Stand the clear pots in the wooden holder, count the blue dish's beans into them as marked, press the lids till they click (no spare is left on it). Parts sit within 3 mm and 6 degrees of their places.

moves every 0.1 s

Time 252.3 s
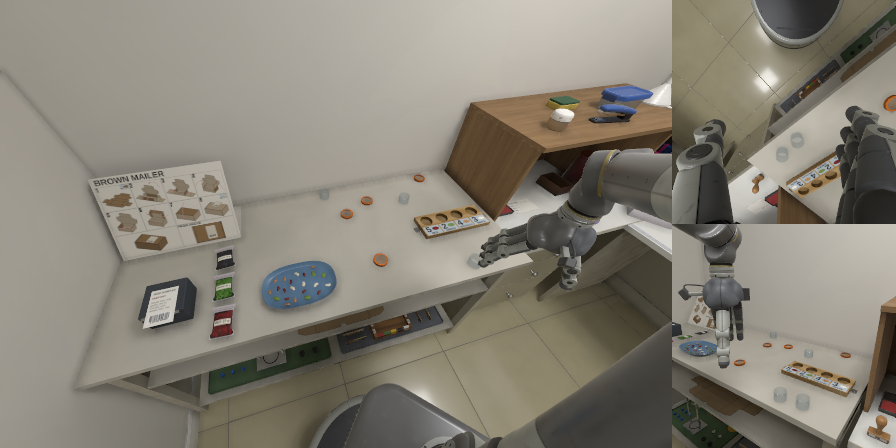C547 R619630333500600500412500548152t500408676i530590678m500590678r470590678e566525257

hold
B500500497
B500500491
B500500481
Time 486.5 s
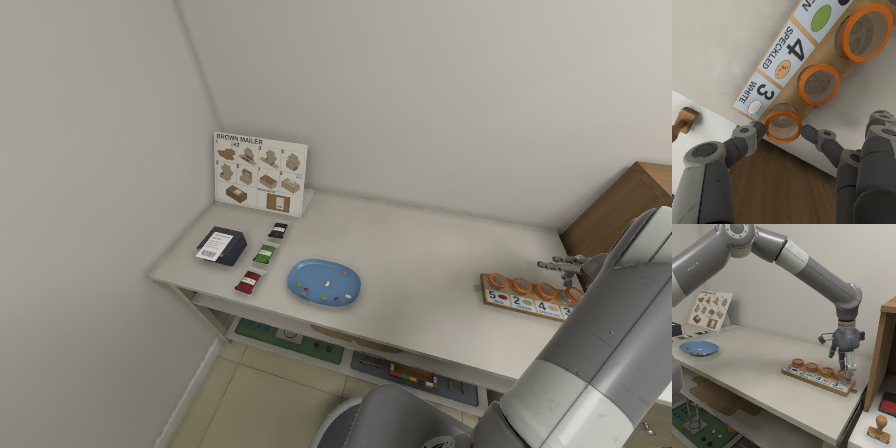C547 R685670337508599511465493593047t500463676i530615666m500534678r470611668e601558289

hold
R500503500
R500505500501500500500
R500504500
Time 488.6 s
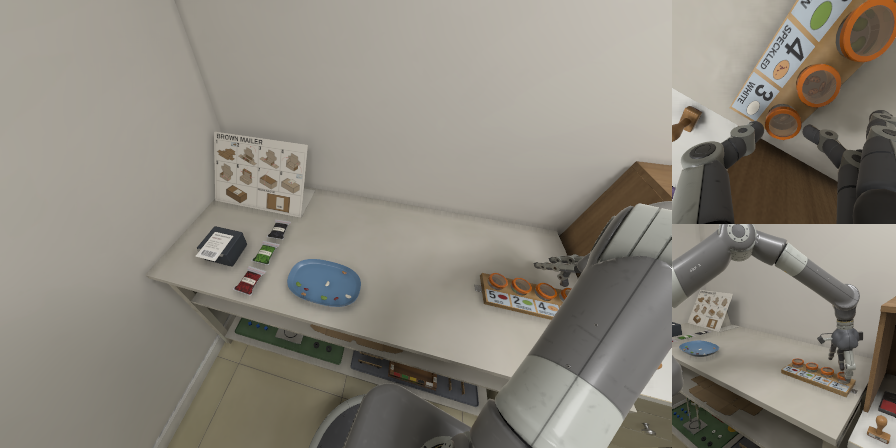C547 R685671338511599505466499594054t500460676i530614666m500537678r470611668e599559292

R494490513502500501500t500496500i500508494m500505500r500510492
R492495519503499502500i500507494r500511492
R492499520503499502500i500506495r500508494
R493503515i500505496r500505496
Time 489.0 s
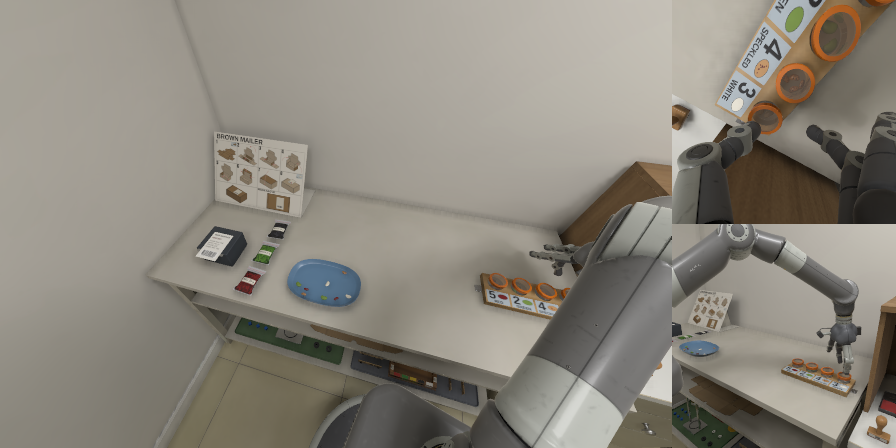C547 R683668344509599508465495594062t500456676i530620661m500541678r470621660e599559293

R495507510501500501500
R498508505
R501508500r500501499
R501507499
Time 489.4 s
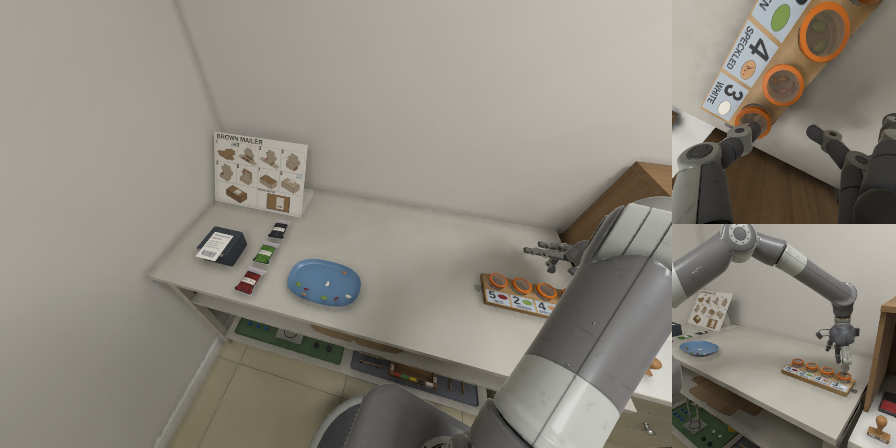C547 R681671348508599509465494594062t500457676i530624657m500541678r470624658e599561294

R500510500
R500512500t500498500
R500514500r500502498
R500514500
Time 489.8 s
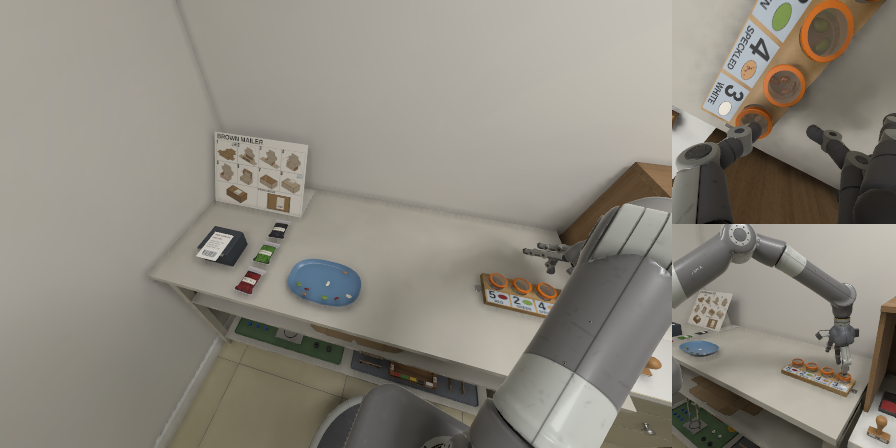C547 R682671348509599508465496594061t500457675i530624657m500541678r470623658e599562295

Rt500497502
hold
Rt500496502
R500512500t500496502
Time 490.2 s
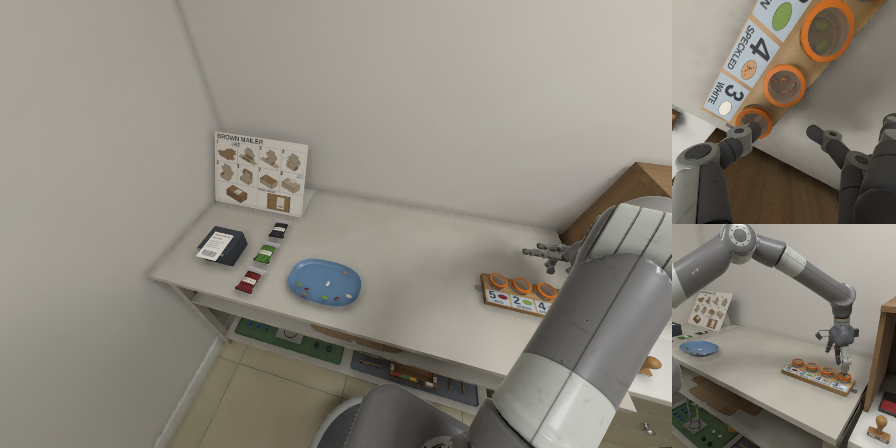C547 R682671348509599507465497594061t500457675i530624657m500541678r470623659e599562296

R500508500e502500498
R500503500e501497497
R500499499t500496502e502495495
R500494498e501494494
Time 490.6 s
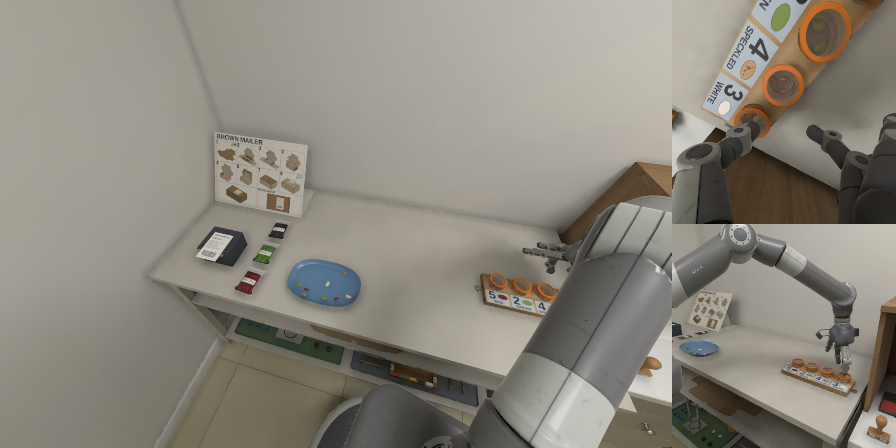C547 R681671348508599508465495594063t500455676i530624657m500541678r470623659e598562295

R500485499
R499475499t500501500
R495465495500500501500t500503499
R488460488498500502500
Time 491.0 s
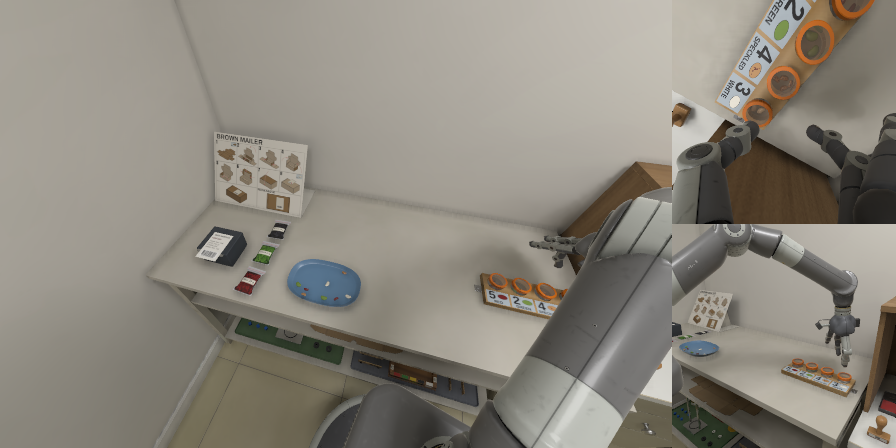C547 R680661347507599509465494594064t500454677i530624657m500541678r470623659e596556292

R477463480496500503500
R469471473495500504500
R466480469495500504500
R466486469495501503500
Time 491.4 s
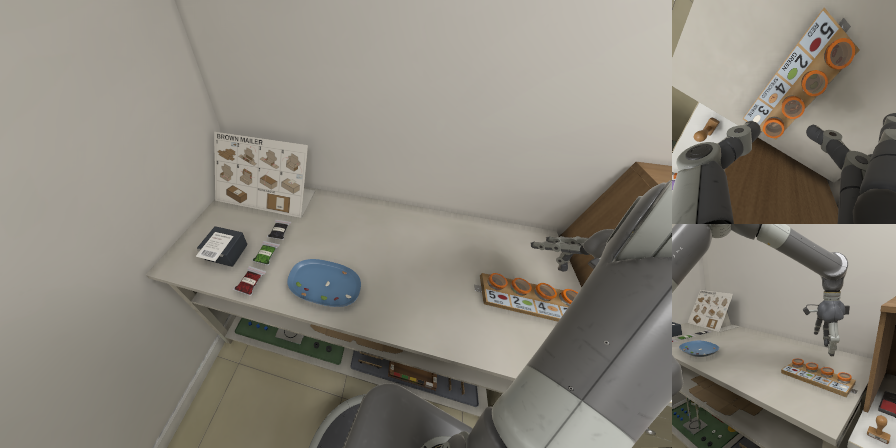C547 R666647334503600503465498594063t500456676i530624657m500542678r470623659e587544285

R472491475496501503500
R480494482497500503500
R490498491e493496498
R497500497
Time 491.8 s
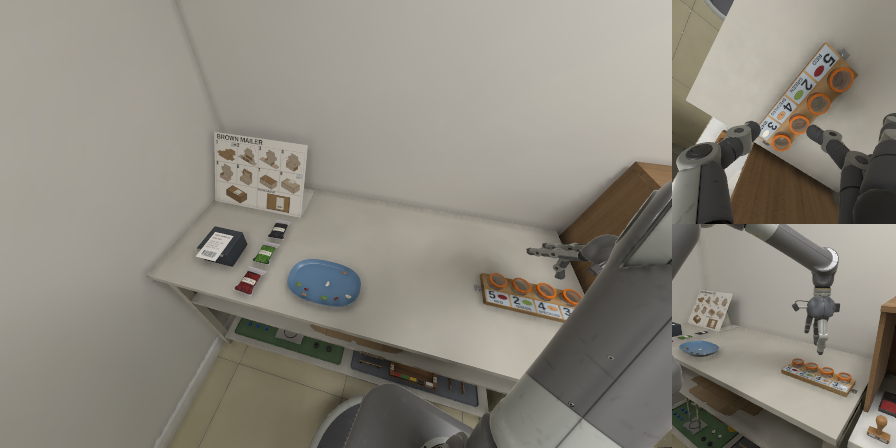C547 R659645328501600501466500594063t500456676i530624657m500542678r470623659e580538280

hold
hold
hold
hold
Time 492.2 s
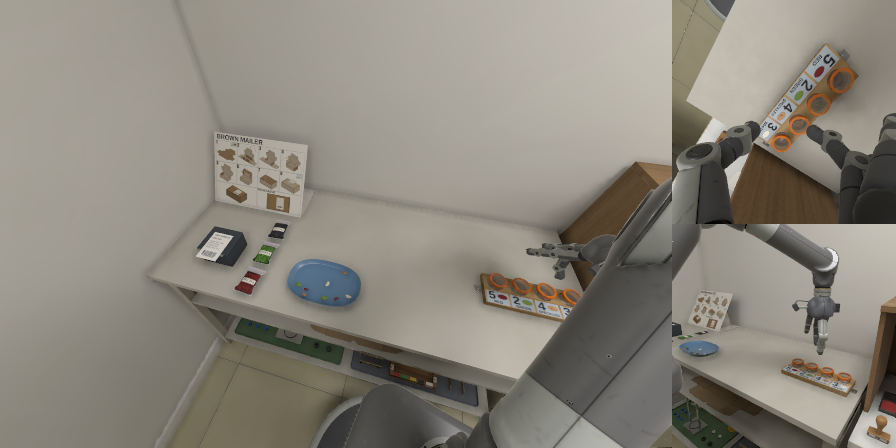C547 R659645328500600500466500594063t500456676i530624657m500542678r470623659e580539280

hold
hold
hold
hold
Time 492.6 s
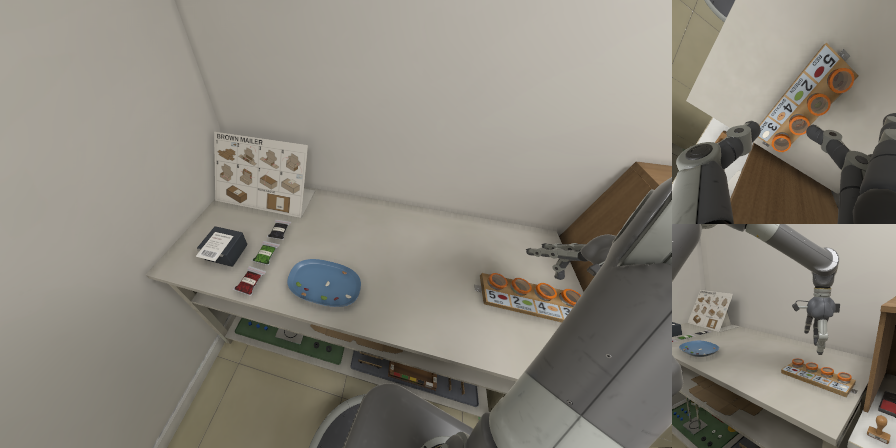C547 R659645328500600500466500594063t500456676i530624657m500542678r470623659e580539280

hold
hold
hold
hold
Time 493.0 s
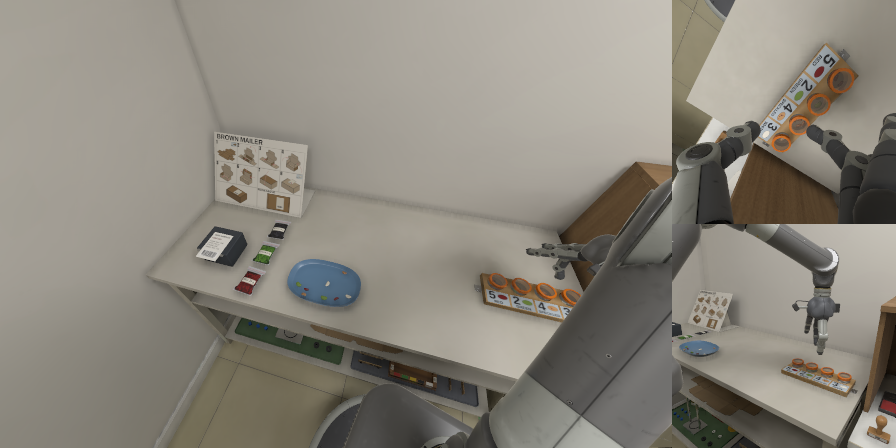C547 R659645328500600500466500594063t500456676i530624657m500542678r470623659e580539280

done
